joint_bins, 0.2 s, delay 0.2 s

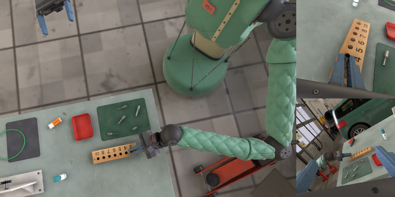R joints 3 66 23 122 -57 47 -14, 635 -431 327, 57 82 -7, 75 -56 -35, 110. L joints 54 40 -59 114 32 -55 -141, 843 58 48, 74 -44 -50, -51 -86 0, 7. Torso joints 552. Camera 783 105 1066, -17 -13 -98, -60 80 0

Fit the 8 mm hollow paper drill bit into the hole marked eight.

128 128 128 128 128 128 128 255 132 128 129 129 132 125 128 0 128
